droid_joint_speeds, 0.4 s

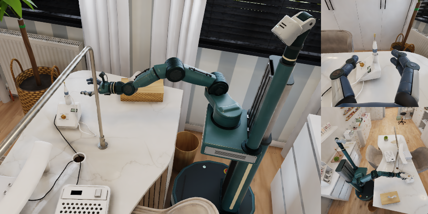R joints 59 -77 59 67 34 -30 60, 760 21 956, 99 3 -16, 4 -100 3, 70, tips 0 -42 122, 10 42 124, -10 42 123. Torso joints 585. Camera 219 1043 1862, 12 -73 -67, -98 -21 6

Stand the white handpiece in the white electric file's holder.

done
